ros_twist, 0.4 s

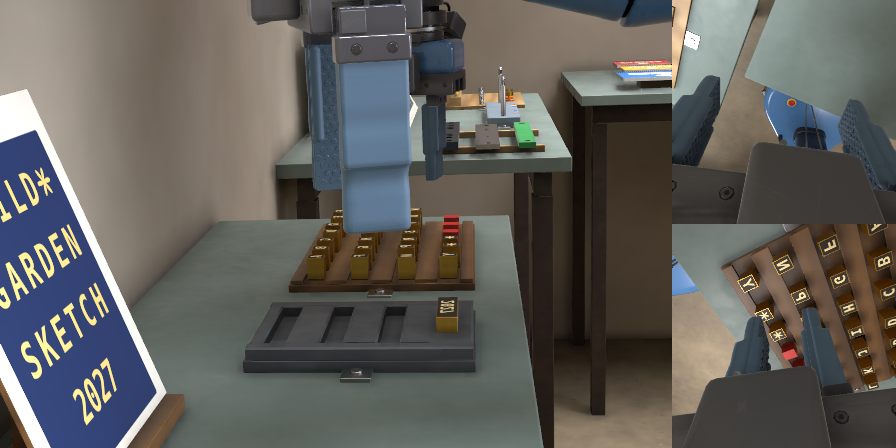R 404 -287 937, 0 0 -100, 87 -49 0, 28. L 550 265 1028, 0 0 -100, 0 -100 0, 94. Base. Camera 630 779 1125, -13 -97 -22, -99 14 -5

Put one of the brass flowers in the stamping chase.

right_twist: {linear: {x: -0.043, y: -0.007, z: -0.096}, angular: {x: 0.00, y: -0.01, z: 0.56}}
right_gripper: {position: 0.028}
left_twist: {linear: {x: 0.000, y: 0.000, z: 0.000}, angular: {x: 0.00, y: 0.00, z: 0.00}}
left_gripper: {position: 0.094}
cmd_vel: {linear: {x: 0.000, y: 0.000}, angular: {z: 0.000}}
